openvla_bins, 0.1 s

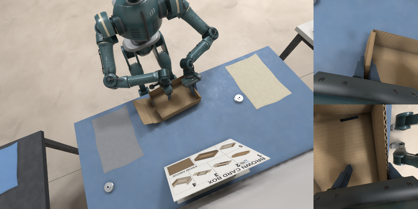R 64 -76 1114, 12 42 90, -49 -76 43, 75. L 249 -78 1072, 35 79 50, -89 46 -9, 10. Base. Camera 1776, -11 -42 -90

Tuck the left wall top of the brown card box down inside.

128 128 128 128 128 128 174 128 128 128 128 128 128 19 128 128 128
